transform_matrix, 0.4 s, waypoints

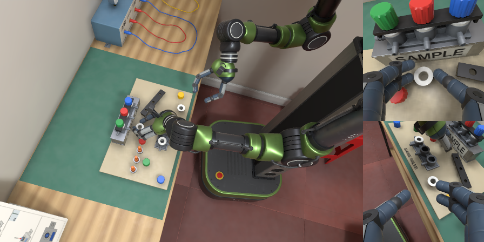R 383 0 101, 53 52 -67, 81 -55 21, 38, tips 0 -28 146, 12 27 146, -12 27 146. L 596 123 36, 73 -10 -67, -31 -93 -21, 28, tips 0 24 145, 12 -21 146, -12 -22 147. Camera 519 484 880, -8 -42 -90, -99 -6 11
right matrix: 0.261 0.806 0.530 0.383 0.647 -0.554 0.524 0.000 0.717 0.206 -0.666 0.101; gripper: 0.038; thumb: 0.000 -0.028 0.146; index: 0.012 0.027 0.146; middle: -0.012 0.027 0.146
left matrix: 0.605 -0.312 0.733 0.596 -0.361 -0.928 -0.097 0.123 0.710 -0.205 -0.674 0.036; gripper: 0.028; thumb: 0.000 0.024 0.145; index: 0.012 -0.021 0.146; middle: -0.012 -0.022 0.147

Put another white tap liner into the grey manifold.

right matrix: 0.261 0.806 0.530 0.383 0.647 -0.554 0.524 0.000 0.716 0.206 -0.666 0.101; gripper: 0.039; thumb: 0.000 -0.029 0.145
left matrix: 0.604 -0.314 0.733 0.596 -0.362 -0.927 -0.099 0.123 0.710 -0.206 -0.673 0.036; gripper: 0.024; thumb: 0.000 0.021 0.145; index: 0.012 -0.020 0.146; middle: -0.012 -0.020 0.146
